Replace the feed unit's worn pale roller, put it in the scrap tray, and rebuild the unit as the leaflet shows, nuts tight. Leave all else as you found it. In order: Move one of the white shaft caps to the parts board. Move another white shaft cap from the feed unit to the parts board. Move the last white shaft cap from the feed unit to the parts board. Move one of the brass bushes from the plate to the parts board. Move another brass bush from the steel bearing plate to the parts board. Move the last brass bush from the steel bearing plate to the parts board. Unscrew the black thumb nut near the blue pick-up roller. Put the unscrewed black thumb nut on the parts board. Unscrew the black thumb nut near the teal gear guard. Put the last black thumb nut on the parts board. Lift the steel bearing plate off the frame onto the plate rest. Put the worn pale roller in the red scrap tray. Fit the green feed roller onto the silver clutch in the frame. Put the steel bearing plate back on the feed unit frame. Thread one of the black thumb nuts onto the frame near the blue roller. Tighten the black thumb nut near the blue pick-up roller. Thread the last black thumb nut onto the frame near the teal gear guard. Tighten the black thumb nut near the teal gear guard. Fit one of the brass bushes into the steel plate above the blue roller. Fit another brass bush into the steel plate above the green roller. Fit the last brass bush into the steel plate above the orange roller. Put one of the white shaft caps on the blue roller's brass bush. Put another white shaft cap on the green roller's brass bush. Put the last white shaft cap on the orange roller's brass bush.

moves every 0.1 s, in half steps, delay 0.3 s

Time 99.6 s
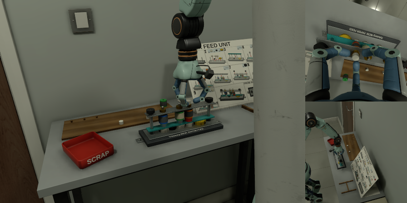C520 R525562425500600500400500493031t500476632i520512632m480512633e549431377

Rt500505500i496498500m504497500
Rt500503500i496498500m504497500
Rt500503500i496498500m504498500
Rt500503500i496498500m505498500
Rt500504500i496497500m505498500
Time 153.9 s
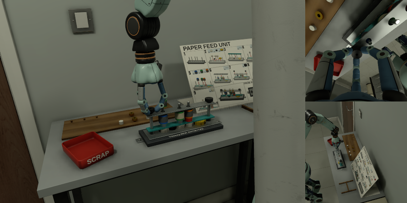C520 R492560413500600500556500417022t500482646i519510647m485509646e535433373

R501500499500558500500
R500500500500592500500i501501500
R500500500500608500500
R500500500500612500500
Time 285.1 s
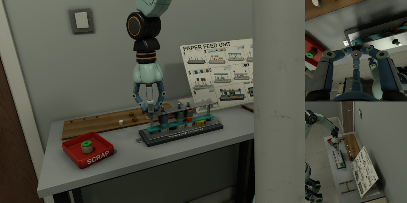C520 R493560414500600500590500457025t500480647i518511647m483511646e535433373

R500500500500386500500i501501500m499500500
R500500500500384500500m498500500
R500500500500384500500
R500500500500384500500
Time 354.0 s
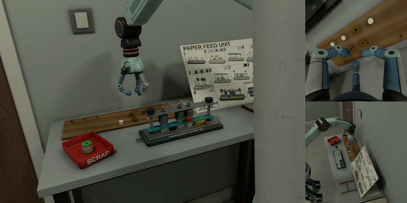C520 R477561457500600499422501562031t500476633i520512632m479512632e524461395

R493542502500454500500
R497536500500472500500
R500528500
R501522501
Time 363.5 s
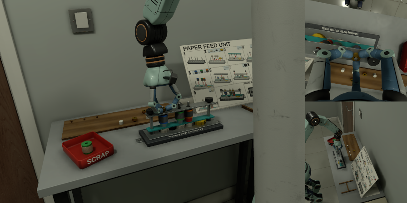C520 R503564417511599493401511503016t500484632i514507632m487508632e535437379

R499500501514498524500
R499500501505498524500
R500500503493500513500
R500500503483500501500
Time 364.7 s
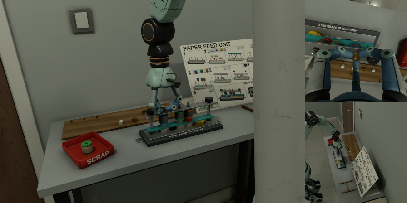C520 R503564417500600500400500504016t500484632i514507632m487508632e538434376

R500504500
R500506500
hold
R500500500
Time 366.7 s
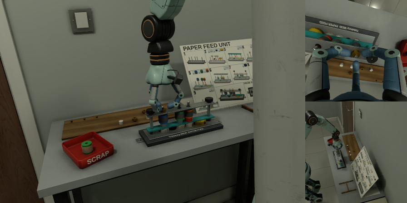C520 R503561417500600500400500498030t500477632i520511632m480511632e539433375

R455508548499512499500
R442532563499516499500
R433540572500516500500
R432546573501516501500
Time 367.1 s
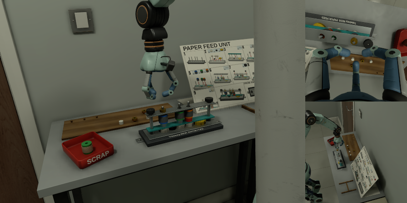C520 R498553422500600500400500505031t500476632i521512632m480511632e540431373

R436550569501516501500
R446564559501518501500
R459574544503518503500
R475566524504514501500
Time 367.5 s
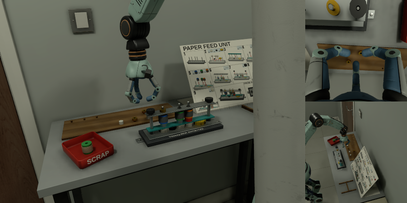C520 R483562437500600499402501517031t500476632i521512632m480511632e530445384

R490548507503508500500
R499526501
hold
hold
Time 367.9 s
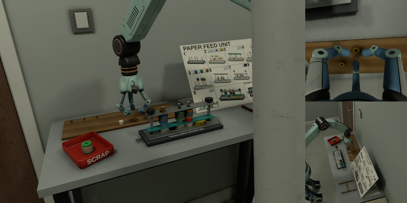C520 R476576445501600500404501528031t500476632i521512632m480511632e522460393

hold
R500512500
R500522500
R500524500
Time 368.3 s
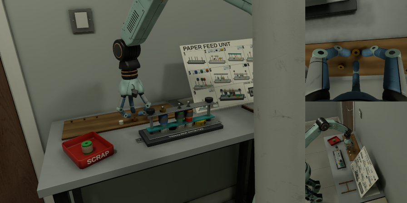C520 R476578445500600500404500529031t500476632i521512632m480511632e521462393

R500520500
R500514500
hold
hold
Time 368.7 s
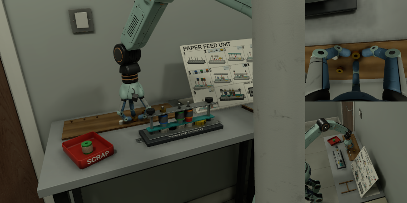C520 R476582445500600500404500529031t500476632i521512632m480511632e520464394

hold
Rt500506500i496498500m504498500
hold
Rm504498500
Rt500503500i496498500m504498500
Rt500503500m504498500
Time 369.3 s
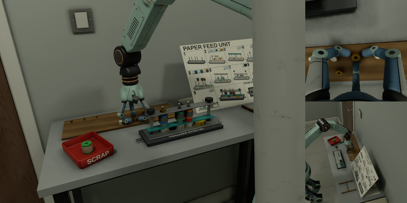C520 R476583445500600500404500529029t500478632i520511632m480511632e520465395

Rt500503500i496498500m504498500
Rt500499500i500499500m501500500
Rt500501498i497498498m503498497
Rt500503497i494497496m506496495
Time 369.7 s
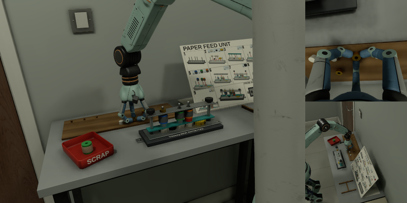C520 R476583445500600500404500529018t500483633i515509632m485509633e520465395

Rt500505497i493497495m507496495
R500490500i494497496m506497497
R500472500t500504498
R504450498499502501500
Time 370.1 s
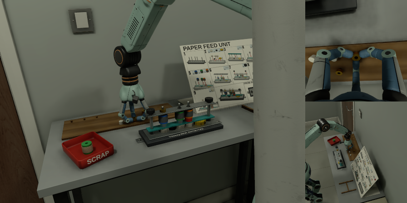C520 R476583445500600500404500529017t500483632i515508632m486508631e520465395

R512430492
R529426483500504500500t500502499i497499498m503498498
R550434470i496498498
R566444461499504499500
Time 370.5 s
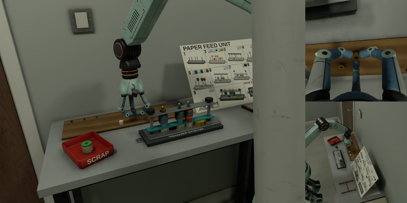C520 R476575445500600500405500530016t500484632i514508631m487508632e521462393

R579452456499506499500m503497498
R586456451499506499500t500503498m504497497
R586456449499504499500i494497497m505497497
R583458452499504499500t500504498
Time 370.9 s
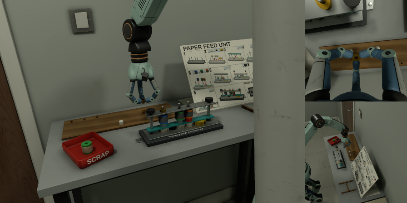C520 R488562438499600500405499533017t500483632i515508631m486508632e530447386

R576462456499504499500m505497497
R565480462499504499500
R554506468499506499500
R536526479t500503498i496498497m504497497
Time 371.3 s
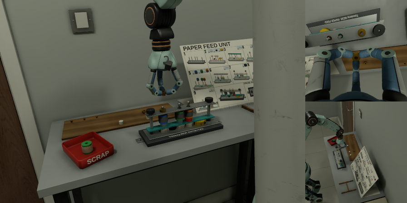C520 R507552428499600500407499536016t500484632i514508631m486508632e542433376

R517536491t500502499i497499498m503498498
R504532498
hold
hold
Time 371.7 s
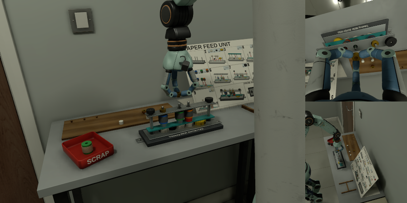C520 R517555422500600500408500539016t500484632i514508631m486508632e548428372

hold
hold
R500502500
R499504501
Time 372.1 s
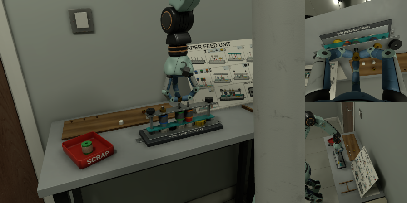C520 R517557422500600500408500539017t500483632i515508631m486508632e547429374

R499506501
R500506500
R500504500
R500504500
hold
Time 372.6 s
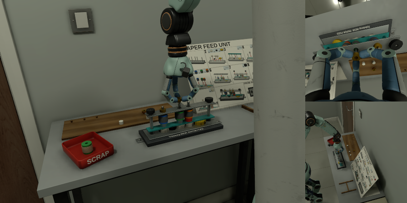C520 R517558423500600500408500539017t500483632i515508631m486508632e546430374

R499504499
hold
R500504500
R500506500
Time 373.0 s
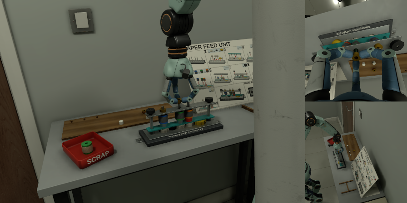C520 R517559423500600500408500539017t500483632i515508631m486508632e546430375

R500510500
R500512500
R500510500
R500510500
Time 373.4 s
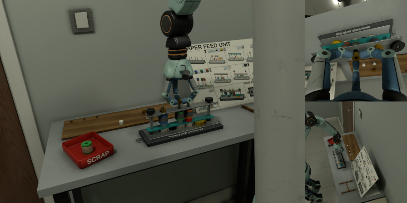C520 R517560422500600500408500539017t500483632i515508631m486508632e546431375

R500510500
R500508500
R500506500
R500506500
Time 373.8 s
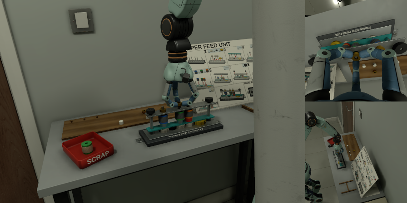C520 R517562422500600500408500539017t500483632i515508631m486508632e545432377

R500506500
R500508500t500503498i496498498m503497498
R500500500t500504498i495497498m504496498
Ri496497498
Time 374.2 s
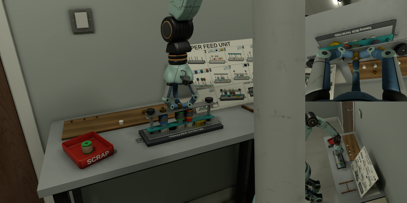C520 R517564422500600500408500539017t500483632i515508631m486508632e545432378

hold
Rm505497497
hold
hold
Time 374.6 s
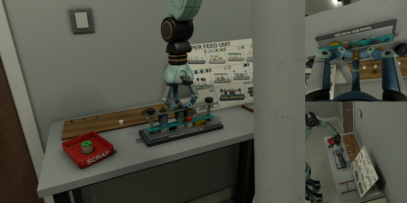C520 R517564422500600500408500539016t500484632i514508631m486507632e545432378

R497500500509500503500t500503498i497498498m504498498
R497500500517500505500t500502498i498498499m503498498
R500500500519500506500
R499500501513500507500t500503498i497498499
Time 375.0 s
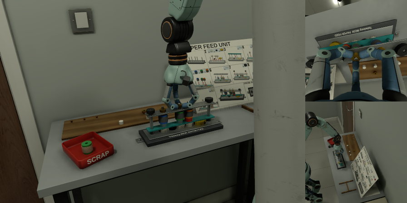C520 R517564422500600500408500539016t500484632i514508631m486507632e545432378

R500502500500500511500t500503499i497499499
R500502500488500516500
R500502500479500514500
R499502499475498507500i497498498
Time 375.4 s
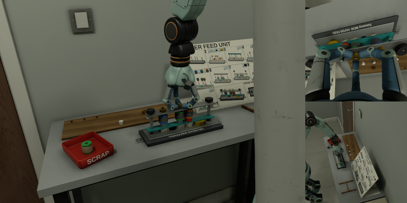C520 R517564423495599511408491538017t500483631i515507631m486507632e546430375

R497502497474498495500t500504498i496498497m504497497
R497502497478498485500i496497497m505497497
R500502497485498478500i495497497
R503502497495498473500
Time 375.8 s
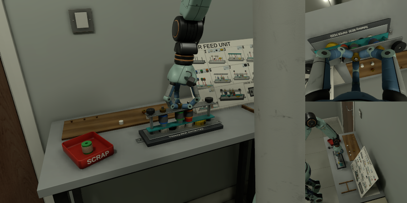C520 R516564422487599498409489539017t500483631i514508632m486507632e548432378

R501500499506500473500
R501500499516500477500
R503500500522498485500
R501500501525498493500
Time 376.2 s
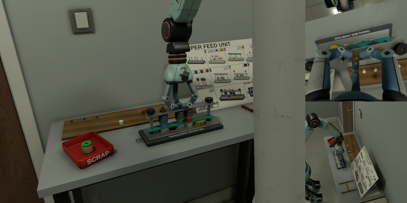C520 R517564422502599487408506538016t500483632i514507631m486507631e544436382

R501500501526498505500
R499500501522498515500
R499500501515498522500
R499500501505498524500
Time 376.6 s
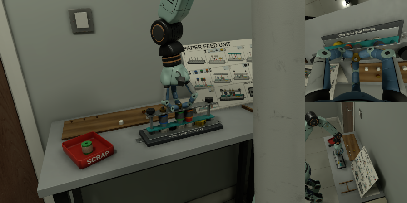C520 R517564422513599502409511539016t500483632i514507631m486507631e541434378

R500500503493500513500i497498498m503497497
R501500501486500501500i496498498m504497497
R500500500484500496500
R500500500484500496500i495498497
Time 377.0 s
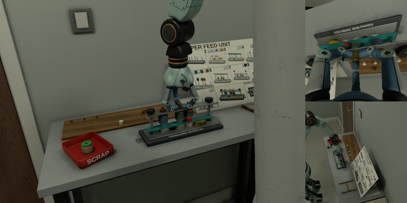C520 R517564423498599512408494539016t500483632i514507631m486507632e545431375

Rt500502499i497499499m502498499
hold
R499500499499500499500
Rm503498498
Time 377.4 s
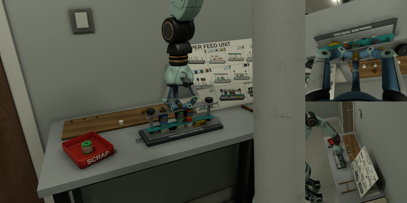C520 R517564423499600501408499539016t500483632i515507631m486507631e545432378

R500500500
hold
hold
R500502500
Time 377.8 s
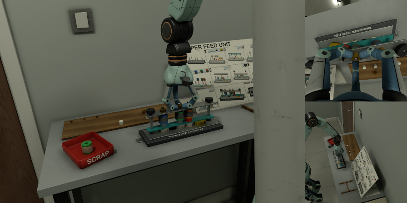C520 R517564422500600500408500539017t500483632i515508632m486507632e544433378

R500504500
R500504500
R500504500
R500500500t500504498i495497497m504497497
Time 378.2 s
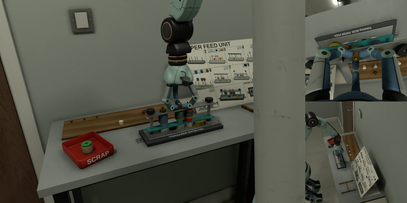C520 R517565422500600500408500539017t500483632i515508632m486507632e544433378

hold
hold
Rm504498498
hold
hold
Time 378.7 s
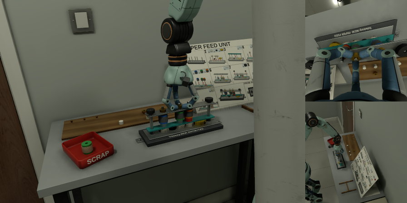C520 R517565422500600500408500539016t500483632i514507631m486507631e544433378

R500500500500498500500t500502499i498499499m502499499
R500500500500496500500t500501500i499500500m500499500
R500500500500494500500t500498500i502501500m498501500
R500498500500494500500t500496500i503502500m497502500
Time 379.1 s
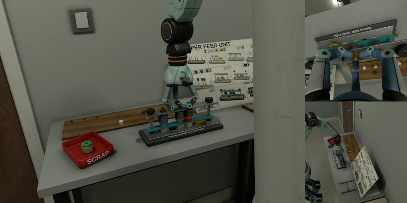C520 R517565422500600500408500539016t500483632i514507631m486507632e544433378

R500498500500496500500t500494500i505503500m495503500
R500494500500496500500t500495500m495503500
R500480500m497503501
R499466501500498500500
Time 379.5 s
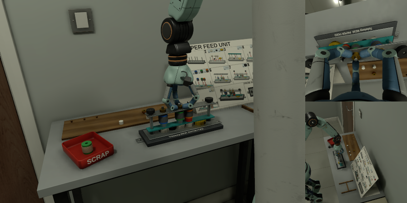C520 R517564422500600500406500535022t500481632i517509632m484508632e544433378

R497452503500496500500t500500501i501501501
R493446510500492500500
R483466525500488500500
R468494541500486500500
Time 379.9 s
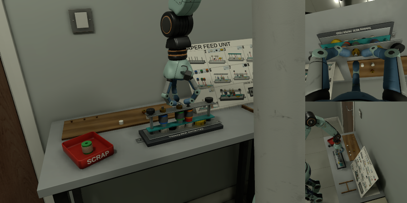C520 R517559423500600500406500533030t500477632i520511632m480511633e546431376

R458518554500486500500
R453532563500484500500
R449538567500484500500
R446540570500484500500
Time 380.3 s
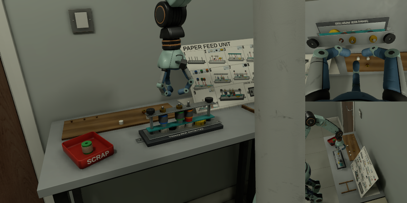C520 R511554429500600500403500524030t500477633i520512633m480512633e546430375

R446540570501484501500
R446540570501484501500
R447538571501484501500
R450538566501484501500
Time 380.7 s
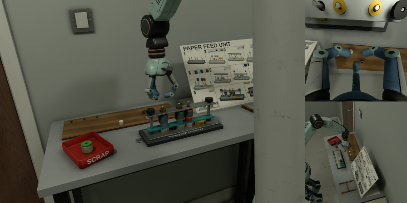C520 R500562443500600499401501512030t500477633i520512633m480512633e537442387

R457540555503486500500
R468540544503488500500
R481538526501490501500
R492534512503492503500
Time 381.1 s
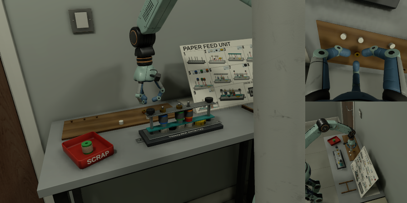C520 R488570458500600499400500500030t500477633i520512633m480512633e529459397

R499520504
hold
R500500500500500500500
hold
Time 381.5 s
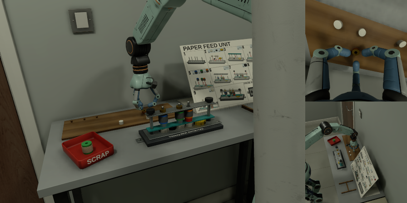C520 R484578463500600500400500493030t500477633i520512633m480512633e526470401

hold
R500510500
R500520500
R500524500
R500522500
